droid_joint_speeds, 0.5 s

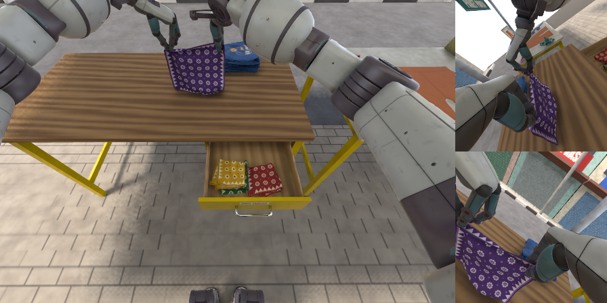R joints 100 16 -68 71 37 -68 47, 978 40 1038, 18 1 -98, 98 11 18, 0, tips 19 48 154, 28 63 155, 6 61 153. L joints 109 32 -74 49 107 -72 -63, 960 237 1049, 10 2 -99, -29 96 -1, 0, tips 17 -48 153, 28 -63 155, 6 -66 155. Torso joints 461. Base. Head 0 56. Camera 198 0 1407, 56 0 -83, 0 -100 0

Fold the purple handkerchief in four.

[-0.13, 0.13, -0.07, 0.31, -0.18, 0.00, 0.21, 1.00, 0.000, 0.000, 0.000, 0.000, 0.000, 0.000, 0.000, 0.000, 0.000, -0.13, 0.15, 0.03, 0.30, 0.01, 0.02, -0.12, 1.00, 0.000, 0.000, 0.000, 0.000, 0.000, 0.000, 0.000, 0.000, 0.000, 0.000, 0.000, 0.000, 0.000, 0.00, 0.00]
